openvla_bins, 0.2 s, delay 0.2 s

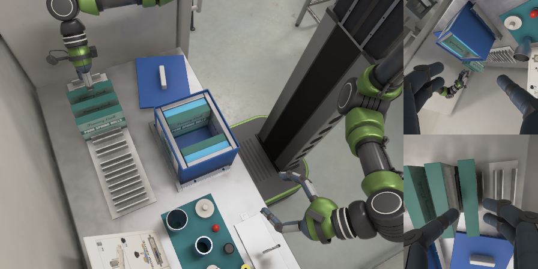R -352 -163 964, -15 47 87, -42 -83 37, 33, tips 0 -25 145, 12 25 146, -12 25 146. L 174 141 732, -62 -30 72, -50 86 -7, 74, tips 0 46 146, 12 -45 147, -12 -45 147. Base. Camera 1823, 9 -45 -89

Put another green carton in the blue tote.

127 132 135 128 128 128 67 128 128 128 128 128 128 128 128 128 128 128 128 128 128 128 151 128 128 128 128 128 128 128 128 128 128 128 128
